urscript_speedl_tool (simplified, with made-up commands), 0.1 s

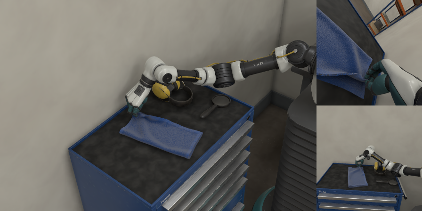R -161 1304 1461, -20 97 16, -62 0 -79, 0, tips 15 42 122, 23 56 125, 5 51 123, -10 43 56, -22 41 51. Camera 1345, -3 66 75, 100 5 0

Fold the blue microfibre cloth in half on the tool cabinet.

speedl(in_tool([0.000, 0.000, 0.000, 0.00, 0.00, 0.00]), a=5)
rq_move(254)
set_thumb([0.000, 0.000, 0.000])
set_index([0.000, 0.000, 0.000])
set_middle([0.000, 0.000, 0.000])
set_ring([0.000, 0.000, 0.000])
set_little([0.000, 0.000, 0.000])
